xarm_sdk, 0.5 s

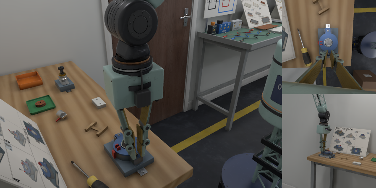R 819 -68 68, 0 0 -100, -99 16 0, 13. Base. Camera 1042 317 487, -47 -74 -49, -84 54 -2
arm.set_servo_cartesian([819.3, -68.2, 68.0, 180.0, 0.2, -99.1])
arm.set_gripper_position(65)
base.move(0.0, 0.0, 0.0)

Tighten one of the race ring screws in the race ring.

arm.set_servo_cartesian([819.3, -67.8, 68.4, 179.9, 0.1, -51.3])
base.move(-0.2, 0.0, 0.0)
